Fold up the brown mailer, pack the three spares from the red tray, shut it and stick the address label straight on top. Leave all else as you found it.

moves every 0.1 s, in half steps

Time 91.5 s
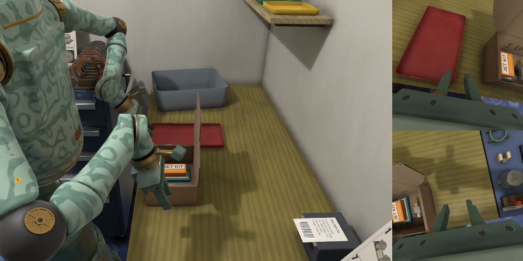C530 R488639406534594501505500400040e443590337 L465654512565576502504500400030e424576573

L500504500
L513518502
L527538504
L531552504
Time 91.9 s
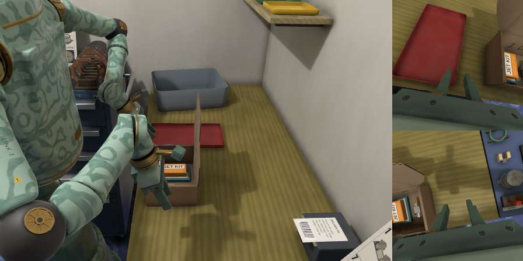C530 R487639406534594501505500400040e443590337 L467658513564576502504500400030e425577572

L526556502e522520477
L513548502
L502534501500502500470
L498518499
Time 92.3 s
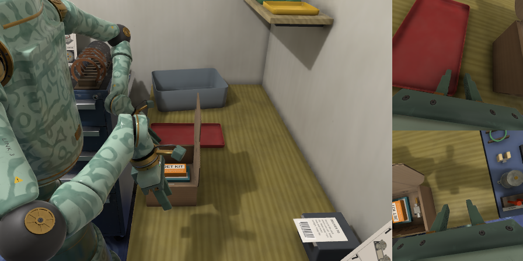C530 R488639406534594501505500400040e443590337 L471669513565576502503500400028e428581568

hold
hold
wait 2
L504500502
L523500511
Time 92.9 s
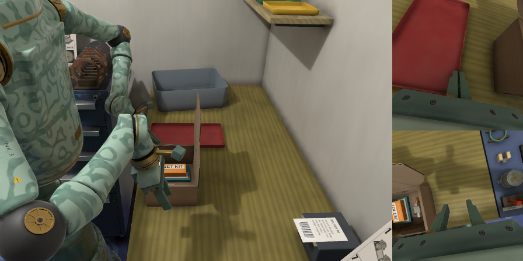C530 R487639406534594501505500400040e443590337 L471669513565576502503500400002e428582568

L548500524
L574500536e523472498
L590500544500498500500e529470494
L597500548
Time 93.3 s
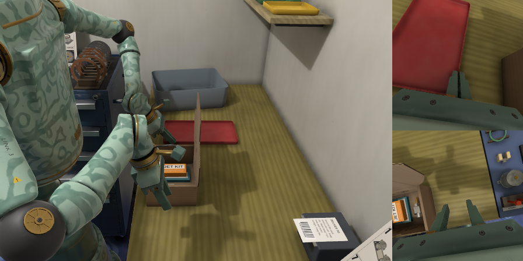C530 R487639406534594501505500400040e443590337 L487669521564577502504500400003e433577567

L598500546e517490493
L597500548e517494488
R502500501500498500500 L595500547e527492482
R511498501504488497500 L597500548e536490473
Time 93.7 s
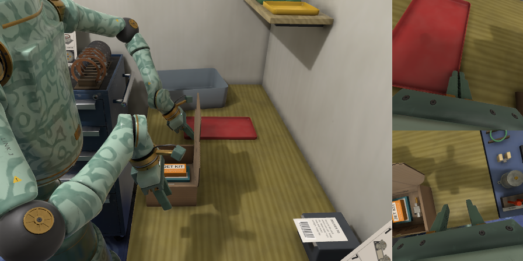C530 R487639406535594502505500400040e443590337 L505669529564577502504500400003e438574564

R521496502507478495506 L596500545e541492467
R531494504511468492500 L596500545e542498460
R537494507512460490504 L593500546e537508456
R540492509512456488500 L581500540
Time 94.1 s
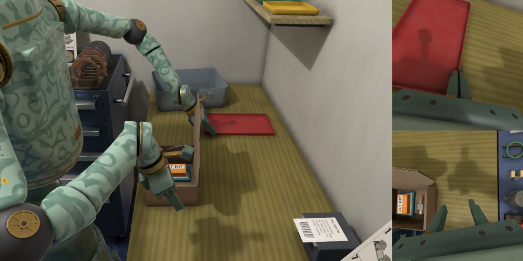C530 R494638407538591518530506405050e440587333 L528669539563577502504499400003e446573556

R539494508514454489504 L563500531501500498527
R537494507514454489500 L536500518
R538494505513454491504 L513496506e496508498
R538492505512456488500 L500472500501498498500
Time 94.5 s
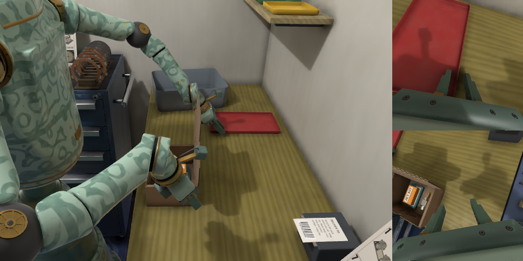C530 R503637408535586539560512421058e439584330 L534669542564577502504500400030e450574550

R535490506512456488504 L496444498499504497500
R533492505512454488500 L488420483497524496500
R536492504514454489504 L472414466495548496500
R536492504514456489500 L459422451492566494500
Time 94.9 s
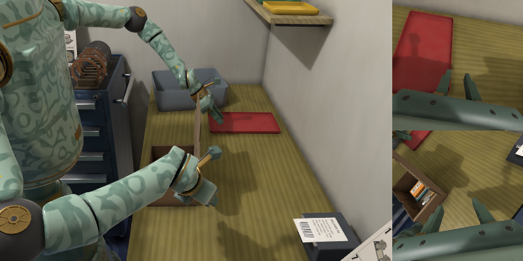C530 R510635409526578557582513445066e441583331 L531652537565575486482498402030e447563559

R534494503512456488503 L451436445490578493505
R533494505512454488500 L448442443490582493500
R534494503512454488500 L448442443488582492500e489462513
R533492505512456488500 L444442441488582492500e486484515
